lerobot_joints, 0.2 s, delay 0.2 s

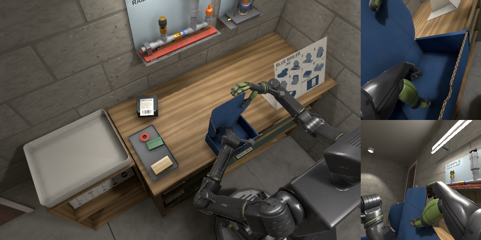R joints 37 23 -19 73 127 -67 -53, 529 -76 1017, -10 92 -37, 43 38 82, 76, tips 15 2 125, 21 93 126, 4 93 125, -13 94 121, -28 94 107. L joints 37 24 -57 105 30 -69 24, 453 11 796, 1 -1 -100, -79 61 -1, 66, tips 14 -4 124, 21 -85 125, 4 -84 125, -12 -85 122, -27 -88 109. Torso joints 408. Base. Camera 98 551 1990, 43 -28 -86, -53 -85 0
{"right_j1.pos": 37.4, "right_j2.pos": 23.1, "right_j3.pos": -19.1, "right_j4.pos": 73.3, "right_j5.pos": 127.1, "right_j6.pos": -67.2, "right_j7.pos": -52.8, "right_grip.pos": 79, "right_thumb_x.pos": 15.2, "right_thumb_y.pos": 2.2, "right_thumb_z.pos": 125.3, "right_index_x.pos": 21.0, "right_index_y.pos": 93.1, "right_index_z.pos": 126.2, "right_middle_x.pos": 3.7, "right_middle_y.pos": 93.3, "right_middle_z.pos": 125.3, "right_ring_x.pos": -12.7, "right_ring_y.pos": 94.1, "right_ring_z.pos": 121.4, "right_little_x.pos": -27.8, "right_little_y.pos": 94.1, "right_little_z.pos": 107.4, "left_j1.pos": 36.7, "left_j2.pos": 23.9, "left_j3.pos": -57.1, "left_j4.pos": 104.7, "left_j5.pos": 29.9, "left_j6.pos": -68.9, "left_j7.pos": 23.7, "left_grip.pos": 69, "left_thumb_x.pos": 14.1, "left_thumb_y.pos": -3.7, "left_thumb_z.pos": 123.7, "left_index_x.pos": 20.7, "left_index_y.pos": -84.8, "left_index_z.pos": 125.1, "left_middle_x.pos": 4.1, "left_middle_y.pos": -84.1, "left_middle_z.pos": 124.6, "left_ring_x.pos": -12.4, "left_ring_y.pos": -85.2, "left_ring_z.pos": 121.9, "left_little_x.pos": -27.0, "left_little_y.pos": -87.9, "left_little_z.pos": 109.4, "t1.pos": 407.6, "forward.pos": 0.0, "left.pos": 0.0, "turn_left.pos": 0.0}

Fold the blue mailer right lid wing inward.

{"right_j1.pos": 35.9, "right_j2.pos": 21.2, "right_j3.pos": -15.7, "right_j4.pos": 75.1, "right_j5.pos": 125.2, "right_j6.pos": -70.5, "right_j7.pos": -68.4, "right_grip.pos": 72, "right_thumb_x.pos": 15.2, "right_thumb_y.pos": 9.1, "right_thumb_z.pos": 124.7, "right_index_x.pos": 21.0, "right_index_y.pos": 88.9, "right_index_z.pos": 125.7, "right_middle_x.pos": 3.7, "right_middle_y.pos": 88.7, "right_middle_z.pos": 125.3, "right_ring_x.pos": -12.7, "right_ring_y.pos": 90.6, "right_ring_z.pos": 121.4, "right_little_x.pos": -27.8, "right_little_y.pos": 92.1, "right_little_z.pos": 108.4, "left_j1.pos": 34.9, "left_j2.pos": 24.3, "left_j3.pos": -57.8, "left_j4.pos": 102.9, "left_j5.pos": 28.8, "left_j6.pos": -66.5, "left_j7.pos": 23.4, "left_grip.pos": 53, "left_thumb_x.pos": 15.0, "left_thumb_y.pos": -11.4, "left_thumb_z.pos": 124.8, "left_index_x.pos": 20.6, "left_index_y.pos": -82.6, "left_index_z.pos": 125.2, "left_middle_x.pos": 4.1, "left_middle_y.pos": -83.9, "left_middle_z.pos": 125.6, "left_ring_x.pos": -13.2, "left_ring_y.pos": -86.8, "left_ring_z.pos": 121.5, "left_little_x.pos": -27.2, "left_little_y.pos": -88.2, "left_little_z.pos": 109.3, "t1.pos": 407.1, "forward.pos": 0.0, "left.pos": 0.1, "turn_left.pos": 0.0}
